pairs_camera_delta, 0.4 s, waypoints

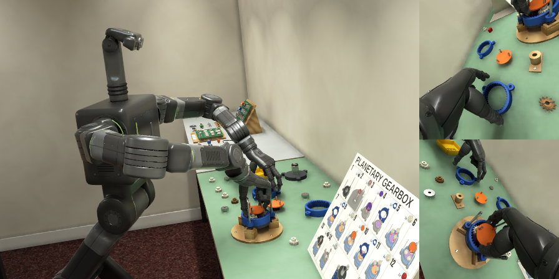R 138 210 1350, 10 96 26, 76 -25 60, 54, tips 15 12 125, 23 81 126, 6 80 125, -10 41 61, -22 40 55. L 198 169 1626, 12 96 24, -75 -7 66, 96, tips 15 13 123, 24 -106 124, 6 -106 125, -10 -40 66, -22 -39 60. Base. Camera 628, -12 -96 -24

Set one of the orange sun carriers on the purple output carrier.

R: position x=+0 y=+1 z=+0 rotation rx=+0.1 ry=+1.9 rz=+0.6 grip=-15 thumb thumb_x=+0 thumb_y=+5 thumb_z=-1 index index_x=+0 index_y=-3 index_z=+0 middle middle_x=+0 middle_y=-2 middle_z=+0 ring ring_x=+0 ring_y=+0 ring_z=+0 little little_x=+0 little_y=+0 little_z=+0 | L: position x=+0 y=+0 z=+0 thumb thumb_x=+0 thumb_y=+0 thumb_z=+0 index index_x=+0 index_y=+0 index_z=+0 middle middle_x=+0 middle_y=+0 middle_z=+0 ring ring_x=+0 ring_y=+0 ring_z=-1 little little_x=+1 little_y=+0 little_z=+0 | base forward=+0 left=+0 turn_left=+0.0
